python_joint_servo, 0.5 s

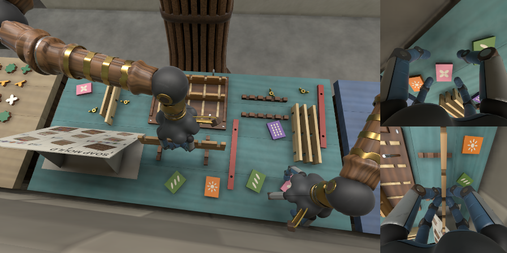R joints 24 74 -100 103 62 -83 128, 641 26 971, 17 0 -99, 70 -71 12, 14, tips 0 -17 177, 16 1 177, 1 16 177, -15 -2 177. L joints 48 72 -103 66 78 -71 120, 774 424 870, 0 0 -100, 15 -99 0, 94, tips 0 57 179, 57 0 179, 0 -57 179, -57 0 179. Torso joints 461. Base. Camera 804 115 1604, -32 -9 -94, -11 99 -6
right.servo_j([0.415, 1.287, -1.746, 1.798, 1.077, -1.442, 2.227])
right.gripper.move(0.014)
right.move_thumb(0.000, -0.017, 0.177)
right.move_index(0.016, 0.001, 0.177)
right.move_middle(0.001, 0.016, 0.177)
right.move_ring(-0.015, -0.002, 0.177)
left.servo_j([0.845, 1.262, -1.794, 1.161, 1.361, -1.245, 2.103])
left.gripper.move(0.094)
left.move_thumb(0.000, 0.057, 0.179)
left.move_index(0.057, 0.000, 0.179)
left.move_middle(0.000, -0.057, 0.179)
left.move_ring(-0.057, 0.000, 0.179)
torso.move(0.461)
base.move(0.000, 0.000, 0.000)

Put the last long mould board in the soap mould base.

right.servo_j([0.460, 1.259, -1.804, 2.114, 1.023, -1.562, 2.482])
right.gripper.move(0.000)
right.move_thumb(0.001, -0.009, 0.172)
right.move_index(0.005, -0.008, 0.171)
right.move_middle(-0.007, 0.007, 0.172)
right.move_ring(-0.004, 0.007, 0.171)
left.servo_j([0.843, 1.261, -1.794, 1.156, 1.361, -1.244, 2.101])
left.gripper.move(0.095)
torso.move(0.462)
